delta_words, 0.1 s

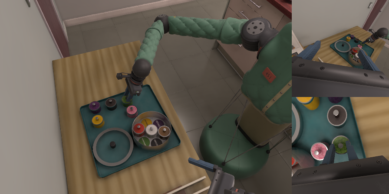R -103 886 621, -38 91 -13, -32 0 95, 32. L 106 610 139, -82 33 46, 50 3 87, 110. Camera 950, 0 82 57, 100 1 0

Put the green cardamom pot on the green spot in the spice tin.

R left 2 down 4 tipaway 0 L right 0 tipaway 0
